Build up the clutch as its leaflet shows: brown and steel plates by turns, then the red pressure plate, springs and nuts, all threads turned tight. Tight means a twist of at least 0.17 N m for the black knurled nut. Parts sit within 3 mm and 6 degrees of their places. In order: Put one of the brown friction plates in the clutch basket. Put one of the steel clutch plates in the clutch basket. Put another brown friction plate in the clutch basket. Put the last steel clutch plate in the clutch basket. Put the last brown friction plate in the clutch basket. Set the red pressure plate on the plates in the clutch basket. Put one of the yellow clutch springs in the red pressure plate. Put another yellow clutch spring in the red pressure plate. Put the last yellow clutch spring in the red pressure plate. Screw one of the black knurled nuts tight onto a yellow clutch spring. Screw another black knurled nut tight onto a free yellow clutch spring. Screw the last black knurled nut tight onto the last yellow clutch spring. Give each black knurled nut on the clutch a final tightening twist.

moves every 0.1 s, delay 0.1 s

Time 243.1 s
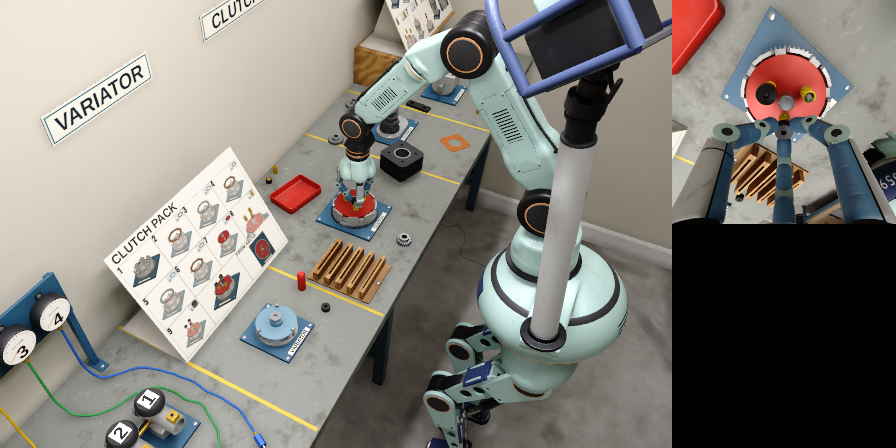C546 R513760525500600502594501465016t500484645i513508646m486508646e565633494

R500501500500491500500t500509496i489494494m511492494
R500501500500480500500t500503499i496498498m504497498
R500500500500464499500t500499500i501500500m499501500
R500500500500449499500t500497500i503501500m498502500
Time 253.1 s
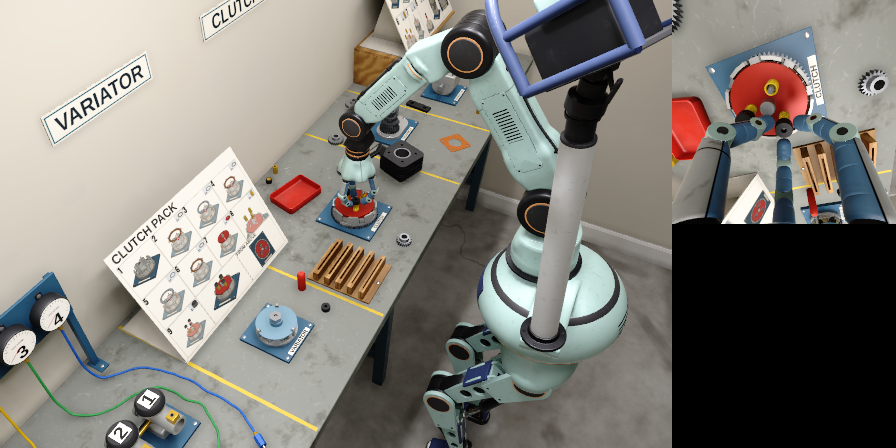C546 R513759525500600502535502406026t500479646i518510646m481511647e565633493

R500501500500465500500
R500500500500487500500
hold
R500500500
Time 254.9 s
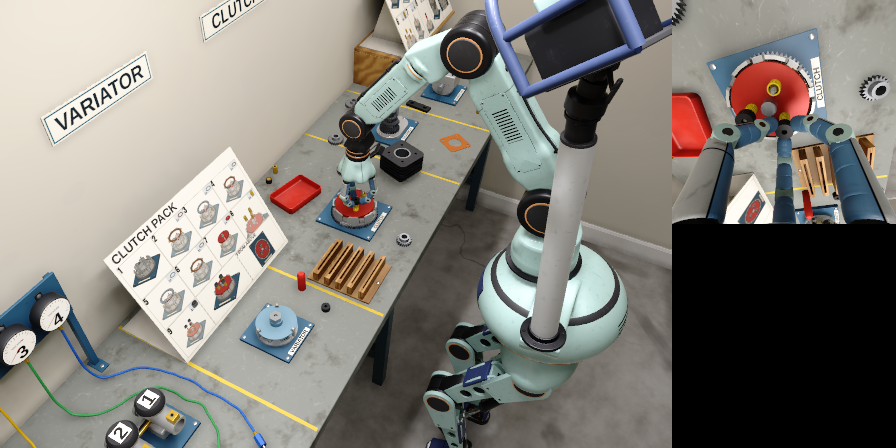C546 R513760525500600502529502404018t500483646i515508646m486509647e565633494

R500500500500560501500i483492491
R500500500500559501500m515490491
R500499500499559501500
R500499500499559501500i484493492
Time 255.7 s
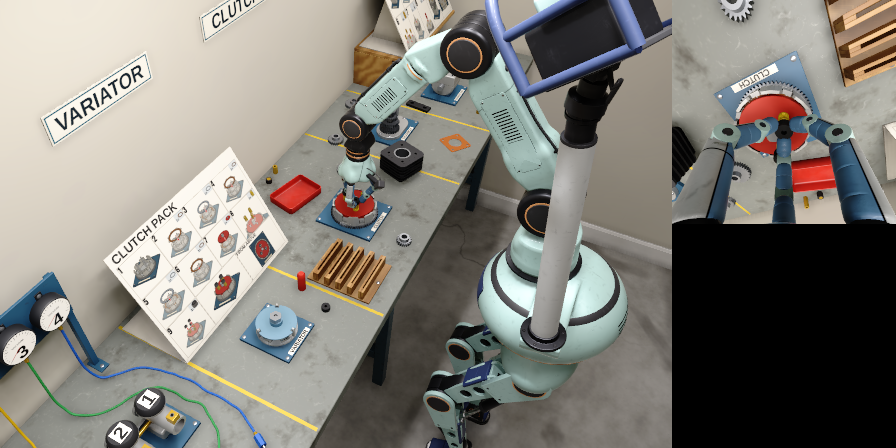C546 R513760525499600502400499500016t500484646i514507646m487508646e565633494

R500500500500559501500
R500499500500560501500
R500500500500558501500
R500500500500559501500
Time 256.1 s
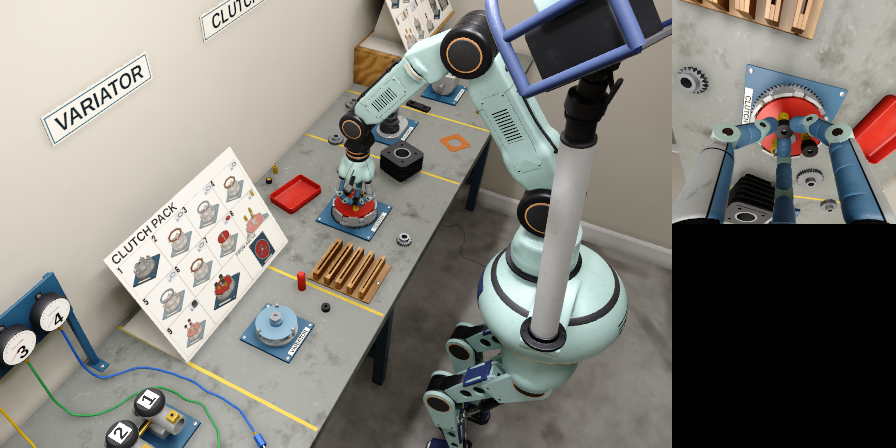C546 R513760525500600502436498577016t500484646i514507646m487508646e565633494

R500499500500560501500
R500500500500559501500
R500500500500559501500
R500499500500559501500
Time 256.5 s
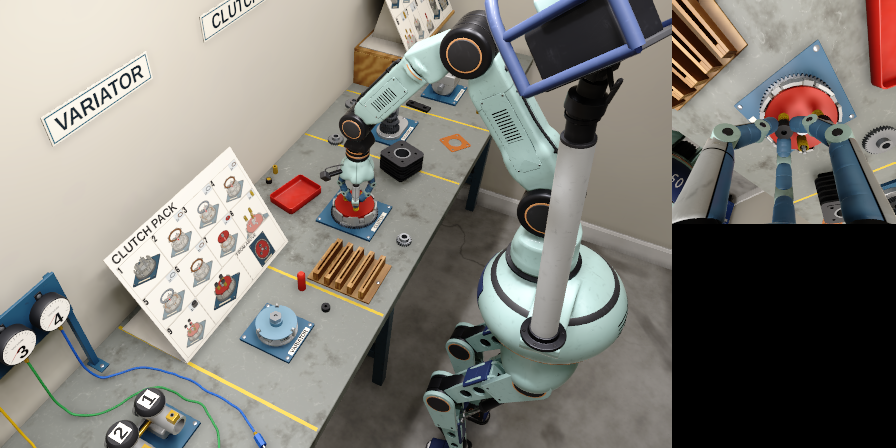C546 R513760525500600502519498598016t500484646i514508646m487508646e564633494

R500500500500558501500
R500500500500559501500
R500499500500559501500
R500500500500559501500i483494491
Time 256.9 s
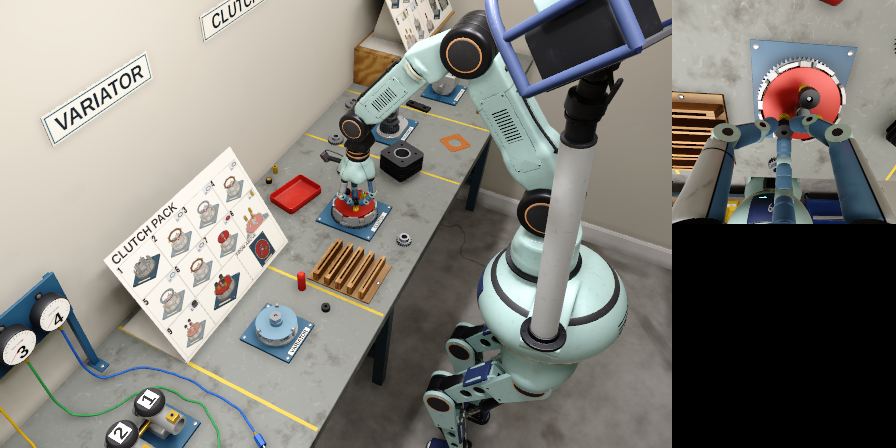C546 R513760525500600501587500548016t500484646i514508646m487508646e564633494

R500500500500559501500
R500499500500556501500
R500500500500535500500
hold
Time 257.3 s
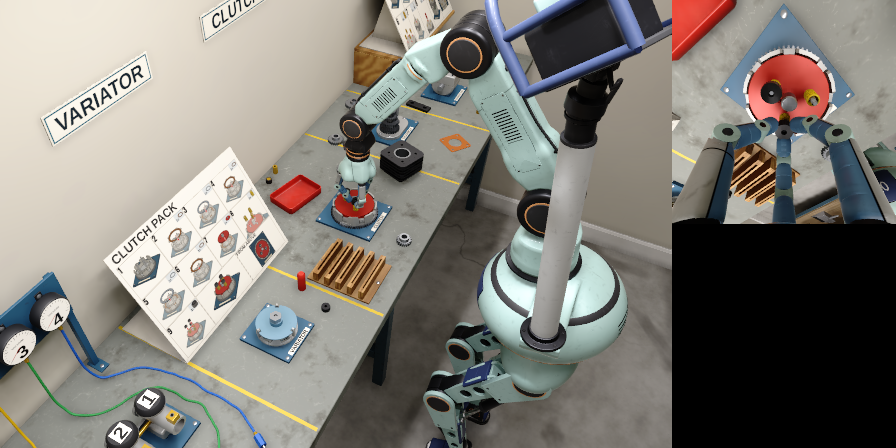C546 R513760525499600501595501470016t500484646i514508646m486508646e565633494

hold
hold
R500499500500492500500t500506497i492496496m508495496
R500499500500481500500t500501500i499500500m501500500
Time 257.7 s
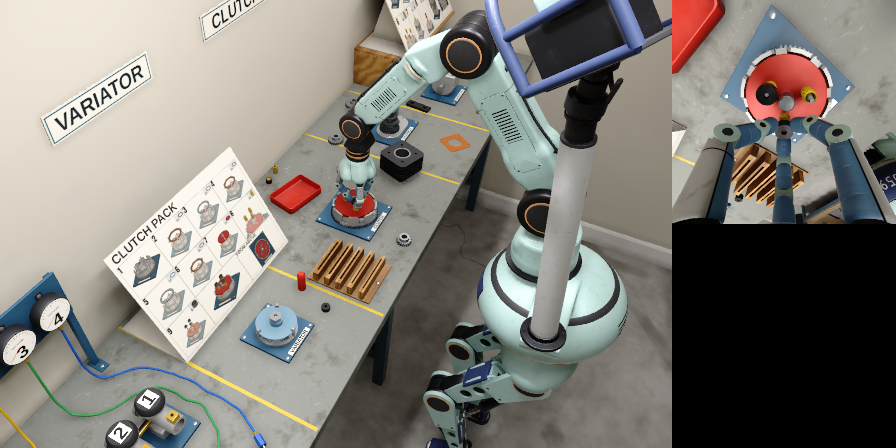C546 R513760525500600501594501467016t500484646i514508646m486508646e564633494

R500499500500464499500t500498500i502501500m498501500
R500499500500448499500t500497500i503501500m498502500
R500500500500441499500
R500500500500440500500
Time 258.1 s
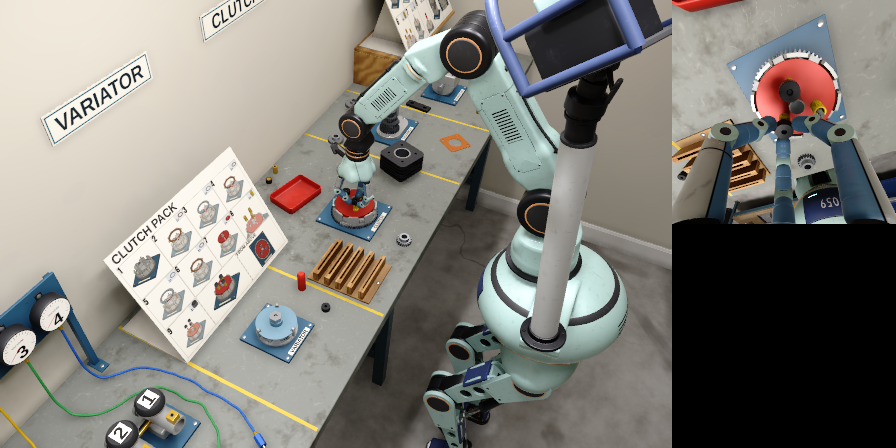C546 R513760525500600501596500526022t500481646i516510646m483509647e564633494

R500500500500440500500t500499500m498501500
R500499500500440499500t500499500i501501500m498501500
R500499500500440499500t500498501
R500500500500440499500m499501500
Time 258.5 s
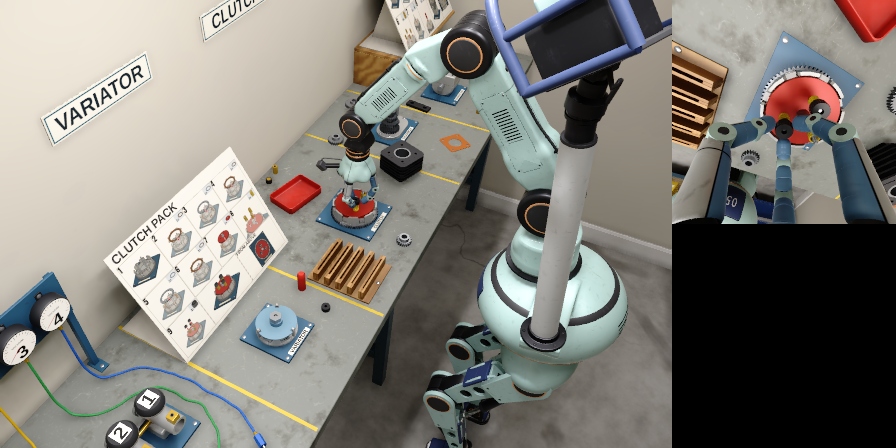C546 R513760525500600502540499592024t500480646i517510646m482510647e565633494

R500500500500440499500
R500500500500440499500i501500501
R500500500500439499500
R500500500500439499500i501500500
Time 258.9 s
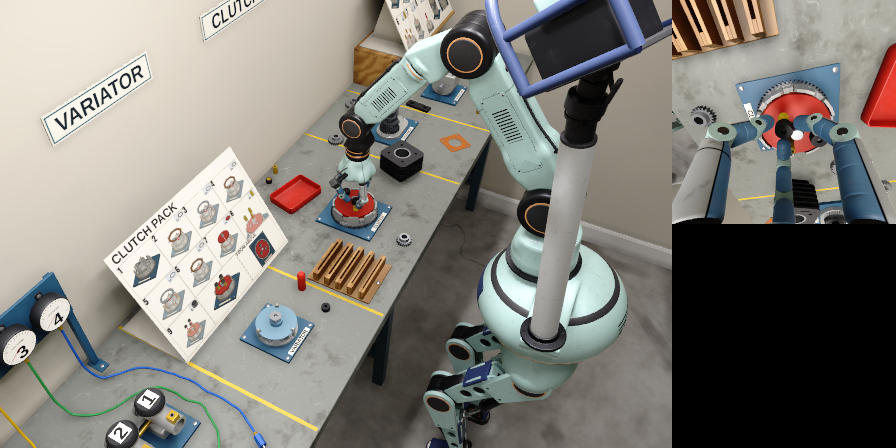C546 R513760525500600502465498593027t500479647i518511646m481511647e565633493

R500500500500440499500
R500500500500441499500
R500500500500440499500
R500500500500440499500
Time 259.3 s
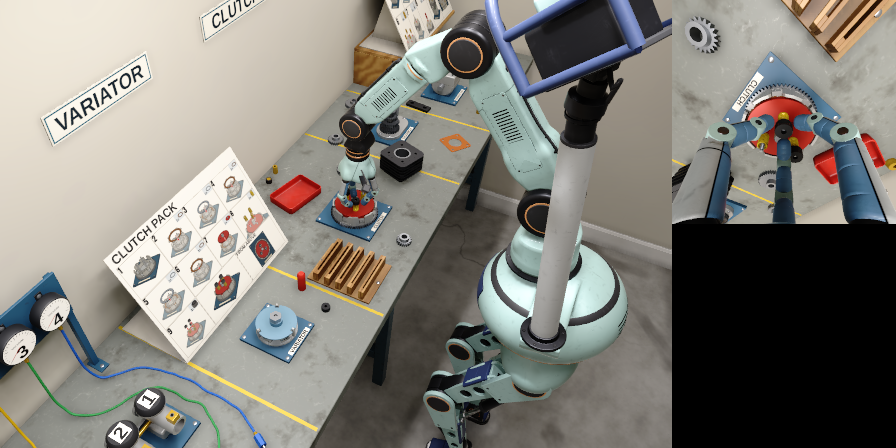C546 R513760525500600502405499530027t500479647i519511646m481511647e565633493

R500500500500439499500
R500500500500439499500
R500500500500441499500
R500500500500440499500
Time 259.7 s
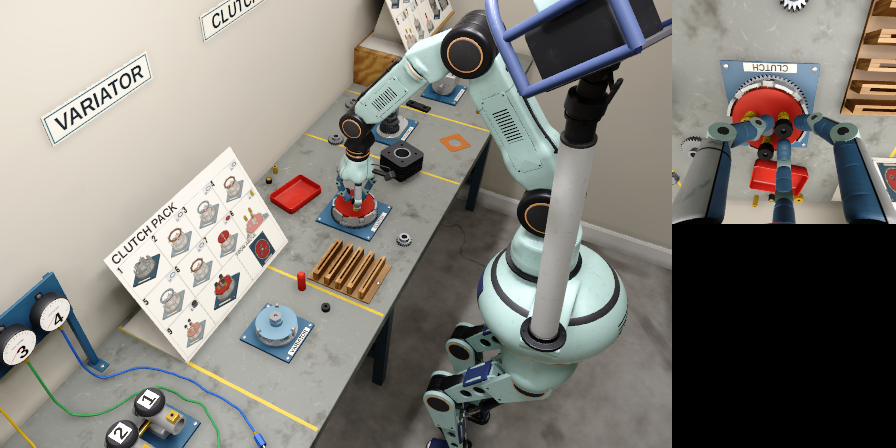C546 R513760525500600502423501436027t500479647i519511646m481511647e565633493

R500500500500440499500
R500500500500439499500
R500500500500440499500
R500500500500440499500
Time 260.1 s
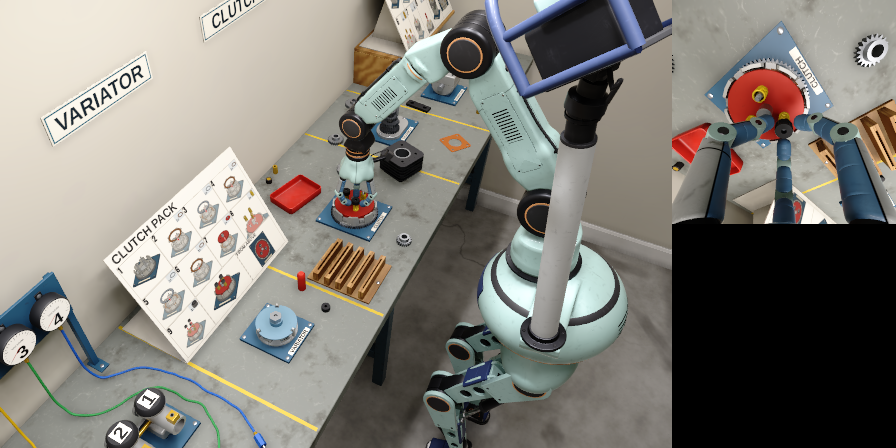C546 R513760525500600501502501400027t500479647i519511646m481511647e565633494

R500501500500440499500
R500501500500444500500
R500501500500465500500
R500500500500487500500
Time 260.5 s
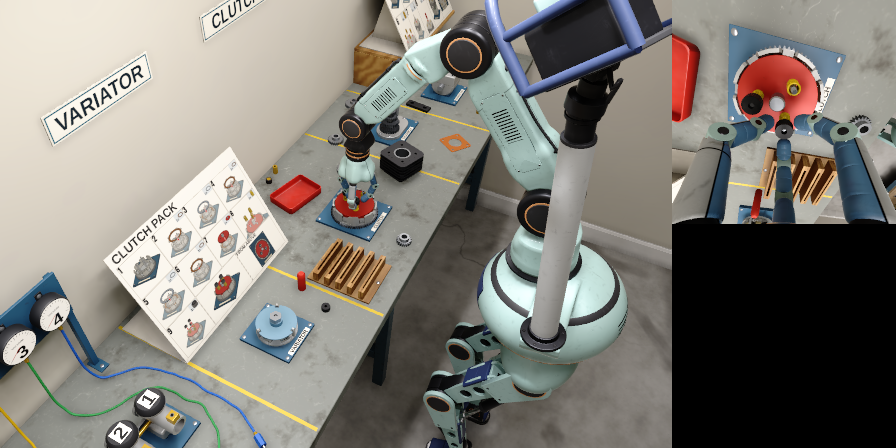C546 R513760525500600501575501434027t500479647i519511646m481511647e564633494

R500500500
hold
R500500500500501500500t500506500i496498500m505497500
R500500500500503500500
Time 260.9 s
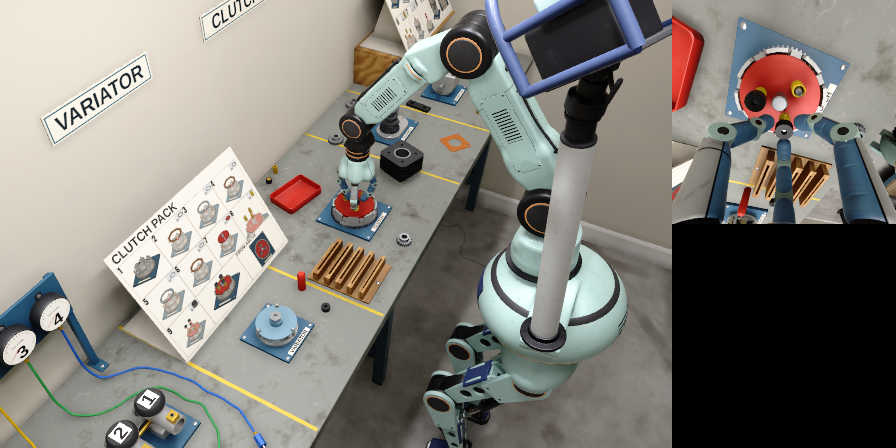C546 R513760525500600501578501438027t500479647i519511646m481511647e564633494

R500500500500507500500t500506500i496498500
R500500500500515500500t500501499i496498500m505497499
R500500500500524500500t500503499i499499500m502499499
R500500500500539501500t500507497i493496497m508495496
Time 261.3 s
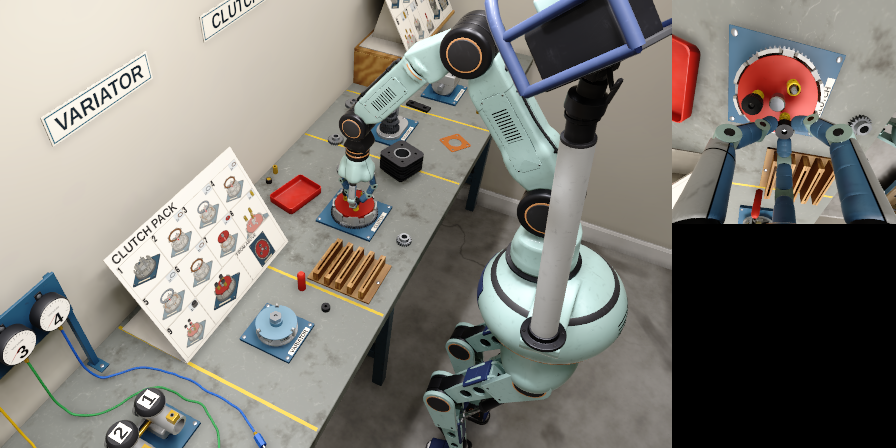C546 R513760525500600501567501425019t500483647i516509647m485509647e564633494

R500500500500552501500t500513494i487493492m513491492
R501500500500557501500t500515493i483491490m516489490
R500500500500558500500
R500500500500559500500i485492491
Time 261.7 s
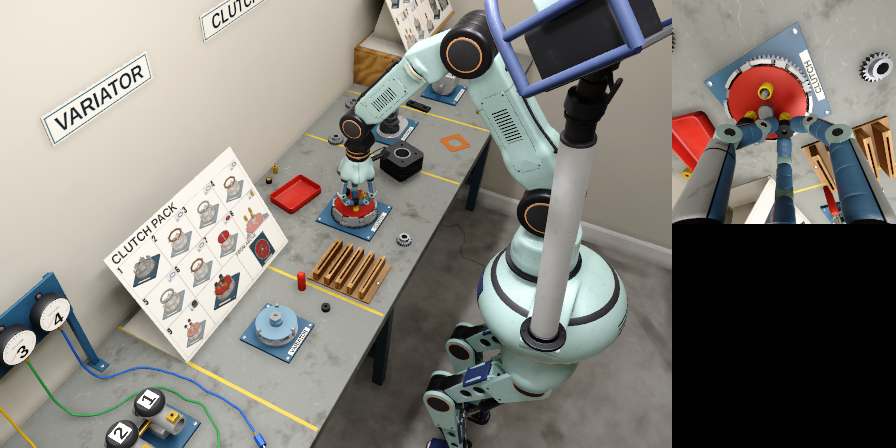C546 R513760525499600502497502400016t500485647i514508646m486508646e565633494

R500500500500560501500
R500500500500559501500
R500500500500559501500
R500500499500560501500
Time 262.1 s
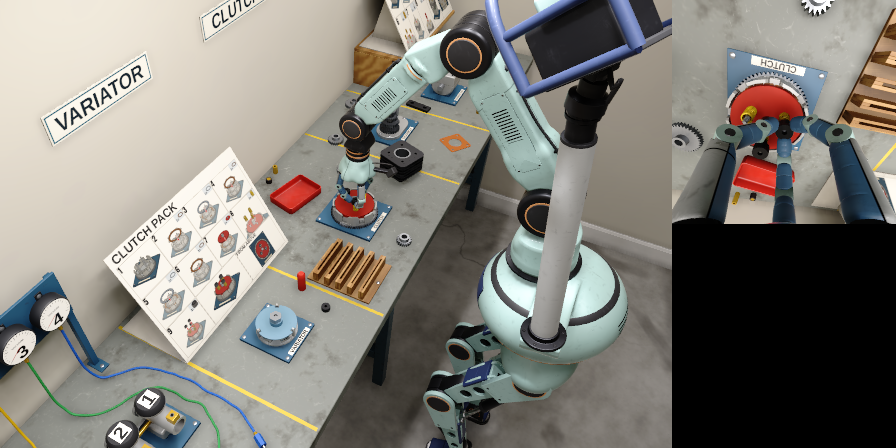C546 R513760525500600502421501439016t500485647i514508646m487508646e564633494

R500500499500559501500
R500500500500559501500
R500500500500559501500
R500500500500559501500
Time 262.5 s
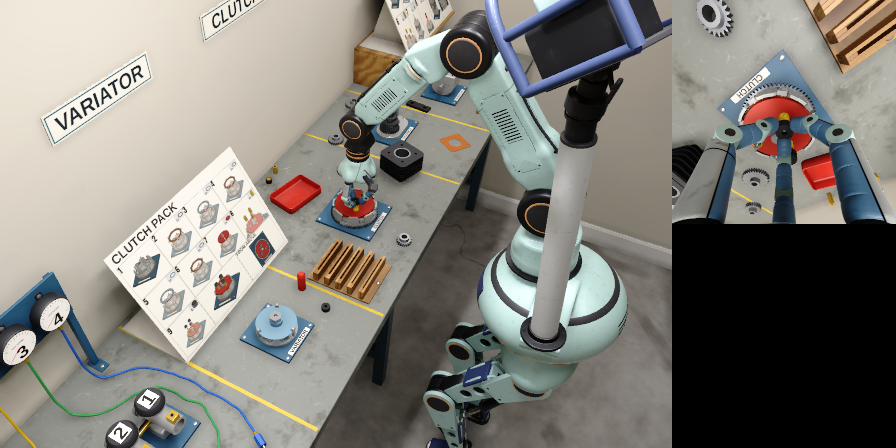C546 R513760525500600502402499522016t500485647i514508646m486508646e564633494

R499500500500559501500
R499500500500559501500
R500500500500560502500
R500500500500559502500
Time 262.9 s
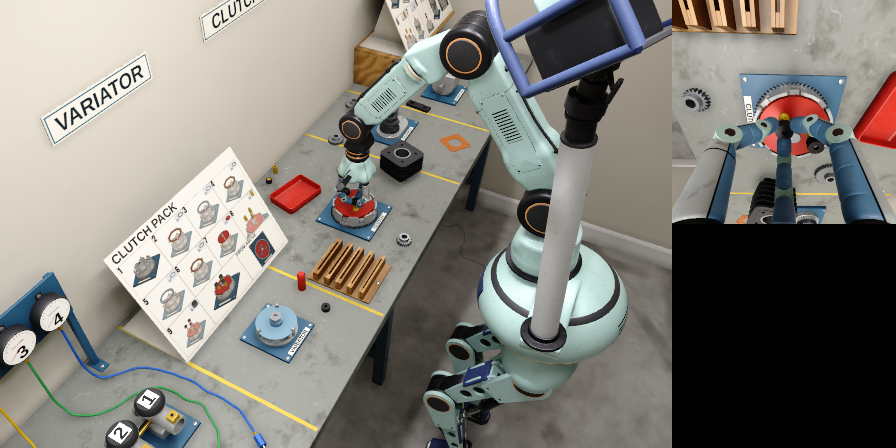C546 R513760525500600502445499584016t500485647i514508646m486508646e564633494

R500500500500559501500
R500500500500560501500
R500500500500559501500
R500500501500559501500
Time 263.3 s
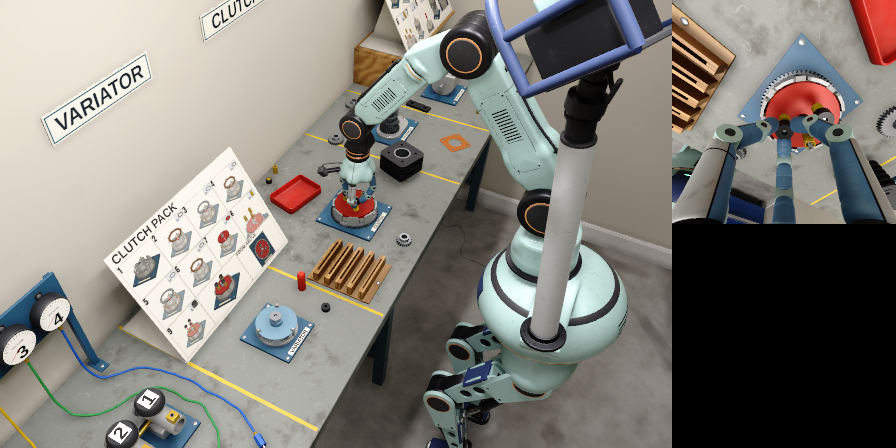C546 R513760525500600502541499591016t500485647i514508646m486508646e564633494

R500500501500559501500
R500500500500559501500
R500500500500559501500
R500500500500559501500
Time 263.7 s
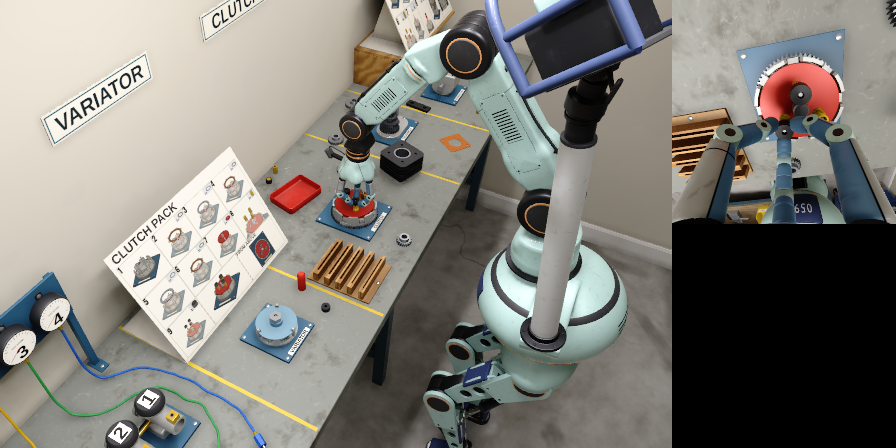C546 R513760525499600501596500527016t500485647i514508646m486508646e564633494

R500500500500555500500
R500500500500535500500
R500500500500513500500
Ri484493492m515489491
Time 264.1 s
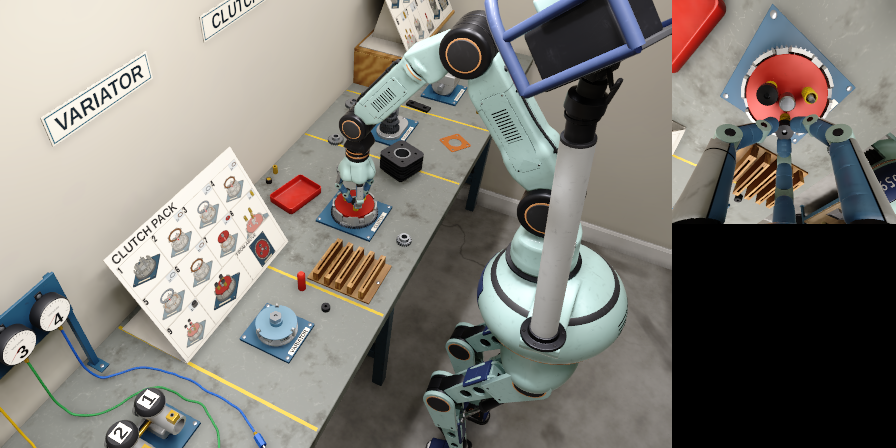C546 R513760525500600501594501465016t500485647i514508646m486508646e564633494

hold
R501500500500498500500t500510495i488494494m511491493
R501500500500491500500t500503498i496497498m504497498
R500500500500481500500t500499500i501500500m499501500
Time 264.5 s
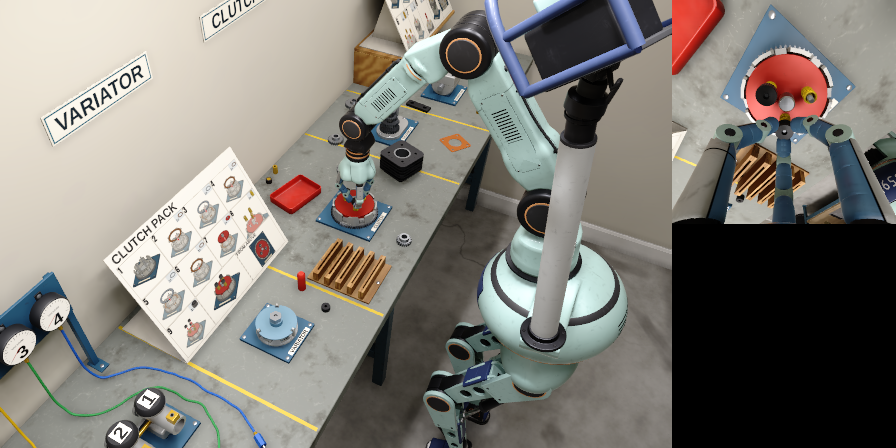C546 R513760525499600501594501465016t500485647i514509646m486508646e564633494

R500499500500464499500t500497500i503501500m498503500
R500499500501449499500t500496500i504502500m497503500
R500500500500442499500
R500500500500440499500t500498500i502500500
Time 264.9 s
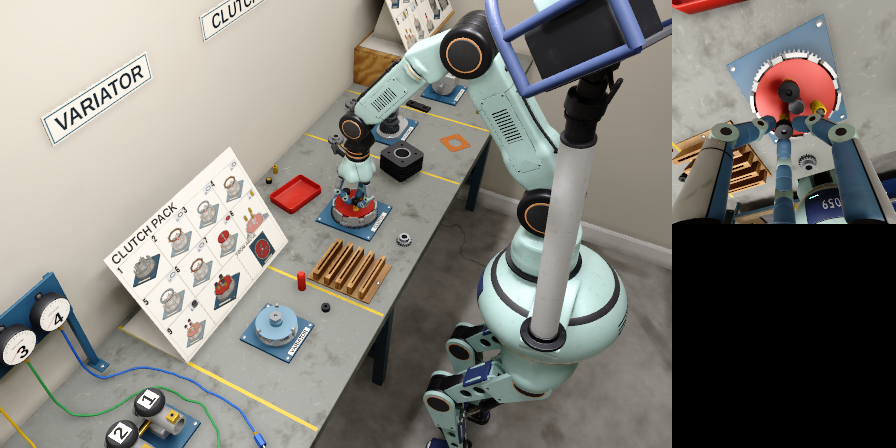C546 R513760525500600502597500524023t500480647i517510646m483510647e564633494

R500500500500440499500
R500499500500441499500t500499500
R500499500500440499500
R500500500500440499500i500501501
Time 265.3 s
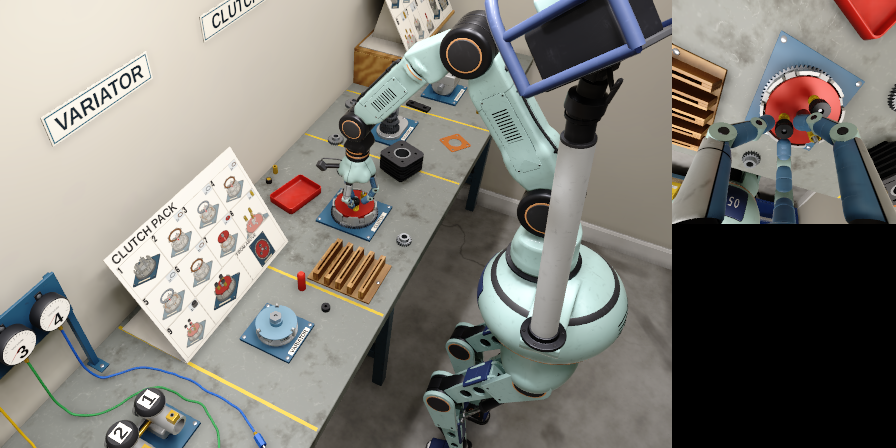C546 R513760525500600502542498591026t500479647i518510646m482510647e564633494

R500500500500440499500
R500500500500440499500
R500500500499440499500
R500500500499440499500
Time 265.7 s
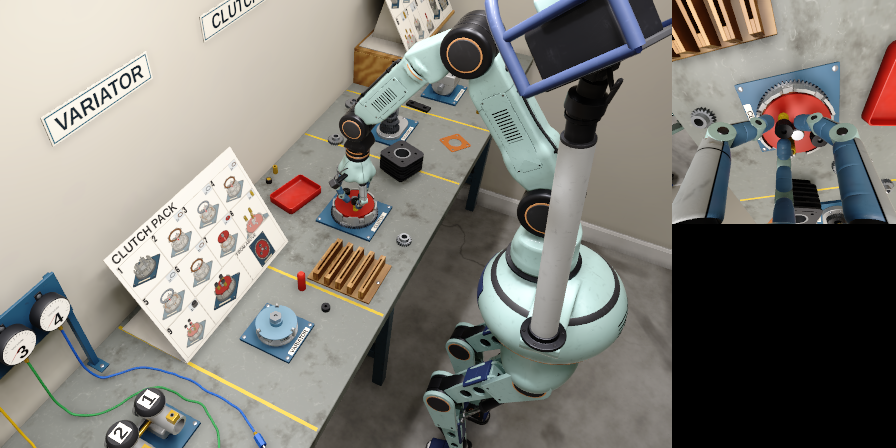C546 R513760525500600502456498590027t500479647i519511647m482510647e565633493

R500500500500440499500
R500500500500440499500
R500500500500441499500
R500500500500440499500
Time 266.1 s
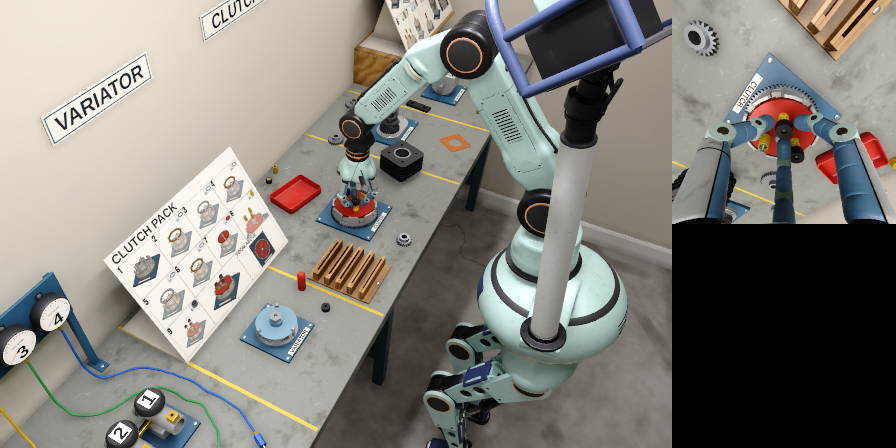C546 R513760525500600502406499533027t500479647i519511647m482510647e564633494

R500500500500441499500
R500500500500441499500
R500500500500440499500
R500500500500440499500
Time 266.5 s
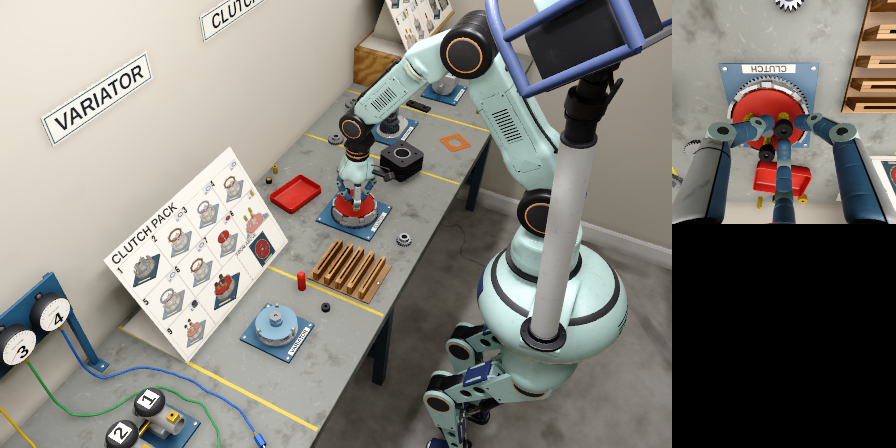C546 R513760525500600502421501438027t500479647i519511647m482510647e564633494

R500500500500441499500
R500500500500441499500
R500502500500440499500
R500503500500444500500
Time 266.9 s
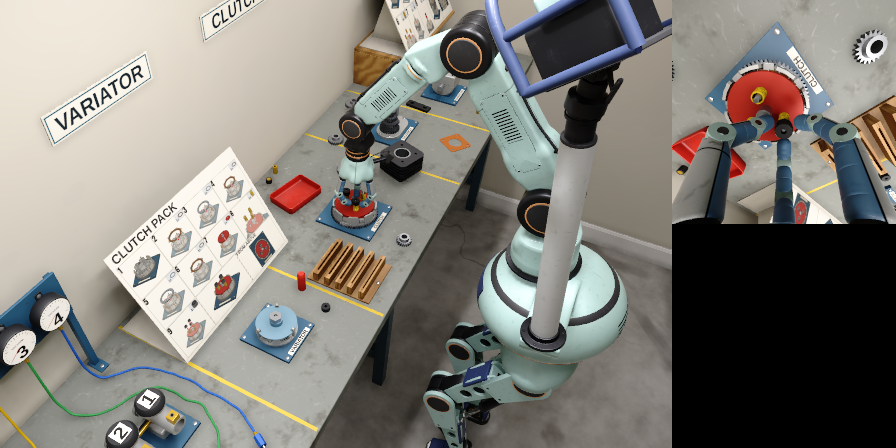C546 R513760525500600502487502401027t500479647i519511647m482510647e564633494

R500502500500466500500
R500501500500487500500
hold
hold
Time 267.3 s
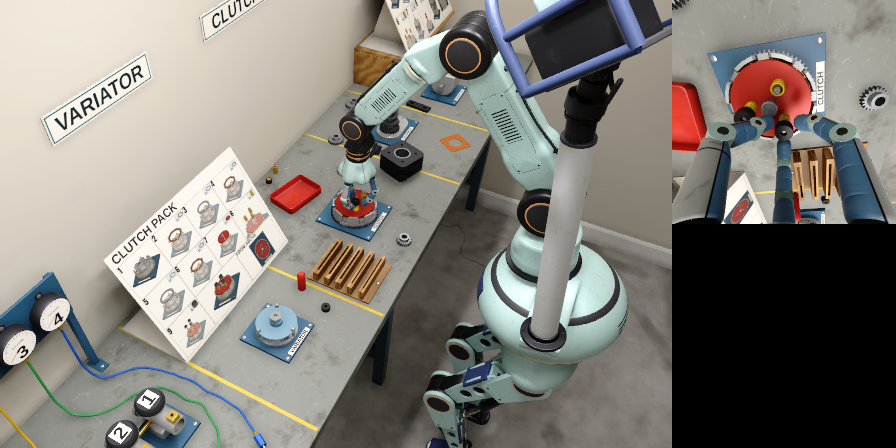C546 R513761525500600502540502408027t500479647i519511647m482510647e564634494

R500500500500503500500t500505500i495497500m505497500
R500500500500507500500
R500500500500515500500t500506500i495497500
R500500500500524500500
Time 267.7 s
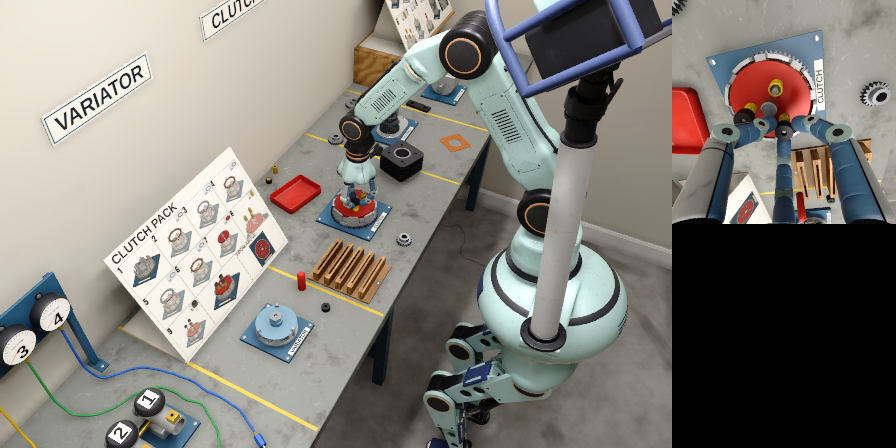C546 R513761525500600502533502405019t500482647i515509647m485509647e564634494

R500500500500537500500t500506497i491495495m508495496
R500500500500547501500t500512494i483491490m515490491
R500500500500552501500t500516491i478488486m521487487
R500500500500554501500i479489487m520488487
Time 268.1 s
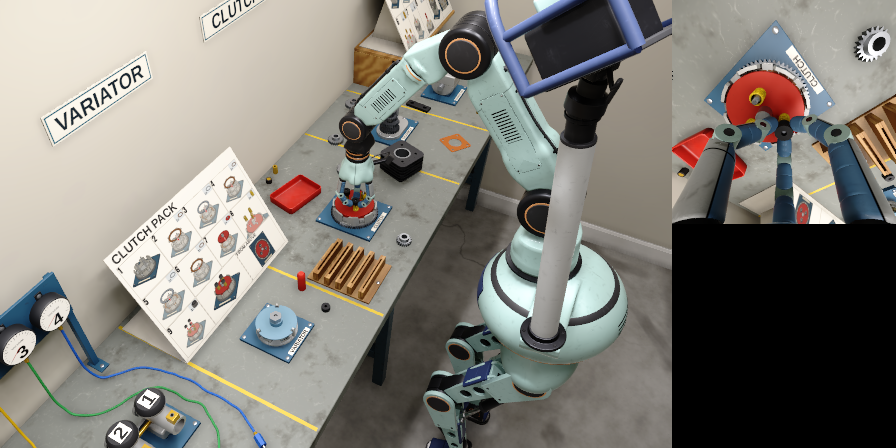C546 R513761525500600502475502403016t500484647i514508647m486508647e564634494

R500500500500553501500m519488487
R500499500500554501500
R500499500500554501500
R500499500500554501500
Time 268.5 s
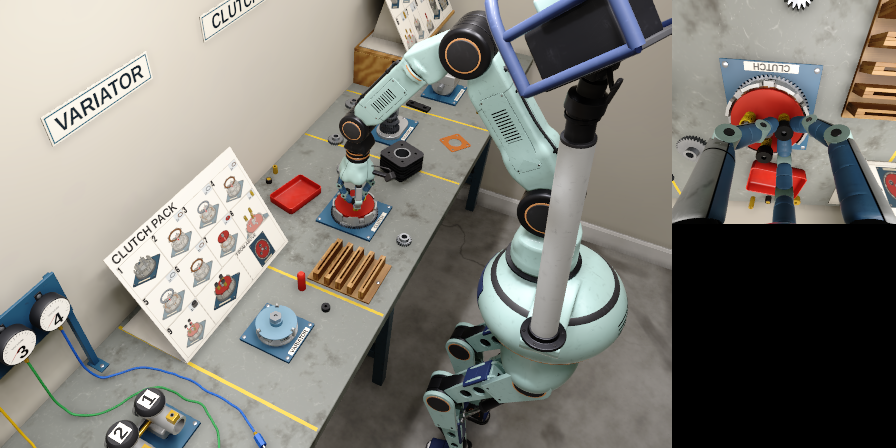C546 R513761525500600502413501450015t500484646i514508647m487508646e564634494

R500499500500553501500
R500499500500554501500
R500499500500553501500
R500499500500553501500
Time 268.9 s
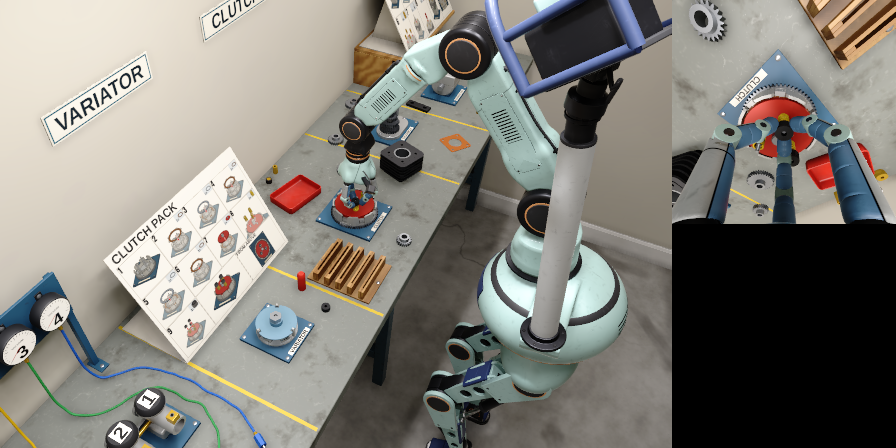C546 R513761525500600502404499527015t500484646i514508647m487508646e564634494

R500499500500554501500
R500499500500552501500
R500499500500544501500
R500499500500536501500
